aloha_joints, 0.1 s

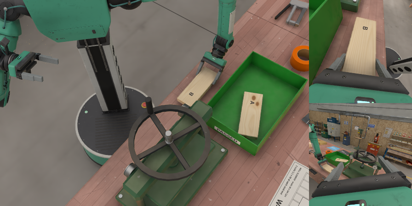R joints 37 23 -12 137 -104 68 -22, 459 -55 512, 34 94 -7, 88 -29 36, 110. L joints 3 97 -88 96 -138 -42 6, 209 573 -8, 51 -49 -70, -68 -73 1, 90. Torso joints 860. Camera 1297 342 1530, -53 -2 -84, 9 99 -8
[0.054, 1.692, -1.541, 1.683, -2.401, -0.740, 0.111, 0.82, 0.652, 0.409, -0.204, 2.397, -1.807, 1.179, -0.376, 1.00, 0.860]

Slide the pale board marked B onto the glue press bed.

[0.080, 1.730, -1.567, 1.840, -2.225, -0.671, -0.029, 0.72, 0.651, 0.410, -0.203, 2.397, -1.806, 1.179, -0.377, 1.00, 0.860]
